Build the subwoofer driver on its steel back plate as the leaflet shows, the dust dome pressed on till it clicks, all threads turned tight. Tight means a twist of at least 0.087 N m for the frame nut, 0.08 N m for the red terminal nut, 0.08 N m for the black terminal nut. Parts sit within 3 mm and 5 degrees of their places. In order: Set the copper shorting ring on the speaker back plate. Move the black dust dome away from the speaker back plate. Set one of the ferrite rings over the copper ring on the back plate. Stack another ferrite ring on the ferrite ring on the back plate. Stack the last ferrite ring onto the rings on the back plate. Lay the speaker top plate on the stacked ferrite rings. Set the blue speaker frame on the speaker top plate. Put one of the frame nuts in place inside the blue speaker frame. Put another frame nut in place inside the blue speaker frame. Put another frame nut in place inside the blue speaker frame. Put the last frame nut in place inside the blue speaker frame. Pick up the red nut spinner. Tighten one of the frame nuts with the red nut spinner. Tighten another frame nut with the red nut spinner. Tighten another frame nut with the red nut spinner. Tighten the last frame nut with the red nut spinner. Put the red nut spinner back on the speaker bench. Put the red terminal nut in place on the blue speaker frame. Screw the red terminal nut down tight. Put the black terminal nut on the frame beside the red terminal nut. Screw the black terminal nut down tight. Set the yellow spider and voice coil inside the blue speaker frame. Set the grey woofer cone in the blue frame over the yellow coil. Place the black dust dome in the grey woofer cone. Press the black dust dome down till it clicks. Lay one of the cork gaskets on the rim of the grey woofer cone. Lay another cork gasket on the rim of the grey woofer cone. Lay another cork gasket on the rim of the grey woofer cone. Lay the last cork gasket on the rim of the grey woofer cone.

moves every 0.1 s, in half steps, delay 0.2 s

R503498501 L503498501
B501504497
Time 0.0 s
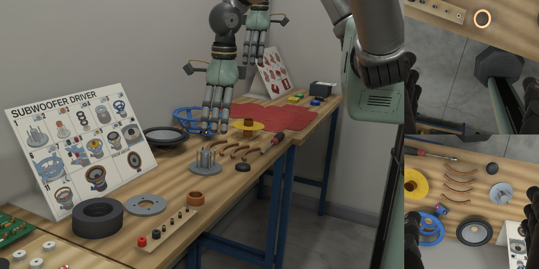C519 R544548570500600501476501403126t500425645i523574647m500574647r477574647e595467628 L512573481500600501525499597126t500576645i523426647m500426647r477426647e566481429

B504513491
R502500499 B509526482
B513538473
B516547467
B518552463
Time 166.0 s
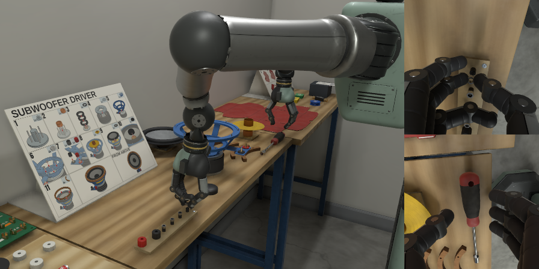C519 R579618623500600499588500452044t500468645i523530647m500530647r477530646e647518633 L493628474490599505588511454005t500511645i523485647m500489647r477520608e501521405

hold
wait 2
L503498501
hold
L502500499
hold
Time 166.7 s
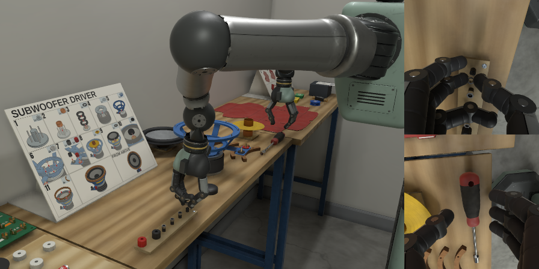C519 R579618623500600499588500452044t500468645i523530647m500530647r477530646e647518633 L494628474490599505588511454005t500511645i523485647m500489647r477520608e500521405

hold
L502502499
L502504499
L501506497
L501508497
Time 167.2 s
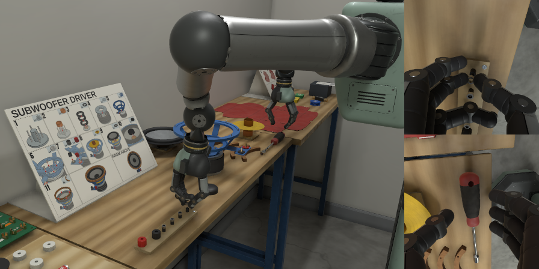C519 R579618623500600499588500452044t500468645i523530647m500530647r477530646e647518633 L494629474490599505588511454005t500511645i523485647m500489647r477520608e500522406

L501508497
L502506499
L502504499
hold
hold
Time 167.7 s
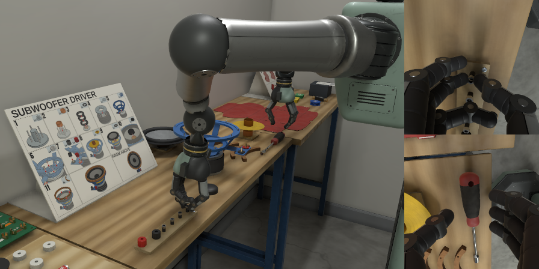C519 R579618623500600499588500452044t500468645i523530647m500530647r477530646e647518633 L494631474490599505588511454005t500511645i523485647m500489647r477520608e500523406

hold
Lt500513500m500492500
Lt500511498m500493499
Lt500509497
Lt500506499m500495500
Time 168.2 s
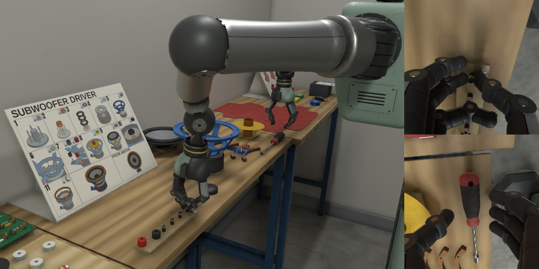C519 R579618623500600499588500452044t500468645i523530647m500530647r477530646e647518633 L494631474490599505588511454011t500515645i523485647m500487647r477520608e500523406

Lt500501501m500499500
Lt500499502m500500501
hold
Lt500498501
hold
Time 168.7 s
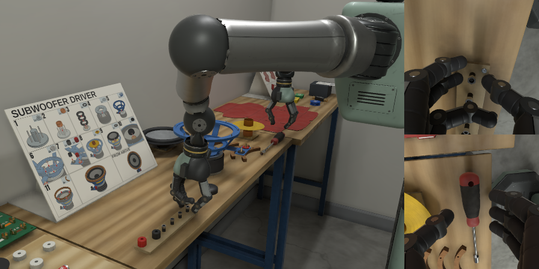C519 R579618623500600499588500452044t500468645i523530647m500530647r477530646e647518633 L494631474490599505588511454021t500521645i523485647m500482647r477520608e500523406

hold
hold
L499498498496500493500
L497496499491500486500
L498496501494500489500
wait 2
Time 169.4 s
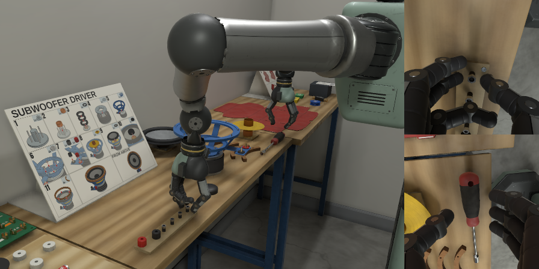C519 R579618623500600499588500452044t500468645i523530647m500530647r477530646e647518633 L493631474496600502589504454020t500520645i523485647m500482647r477520608e499522409

hold
hold
L501500497
hold
L501500497
